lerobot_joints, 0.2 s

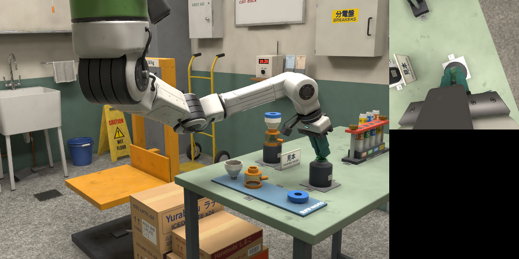R joints -47 65 64 74 -49 -81 -18, 986 106 970, 43 1 -90, 3 -100 0, 14. Torso joints 459. Camera 126 -744 1326, 44 87 -23, 89 -45 -3
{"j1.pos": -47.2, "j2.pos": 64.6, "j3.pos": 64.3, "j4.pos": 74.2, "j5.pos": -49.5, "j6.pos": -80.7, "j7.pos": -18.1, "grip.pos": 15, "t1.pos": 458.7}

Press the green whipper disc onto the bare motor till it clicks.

{"j1.pos": -47.1, "j2.pos": 64.6, "j3.pos": 64.3, "j4.pos": 74.1, "j5.pos": -49.4, "j6.pos": -80.7, "j7.pos": -18.1, "grip.pos": 29, "t1.pos": 458.7}
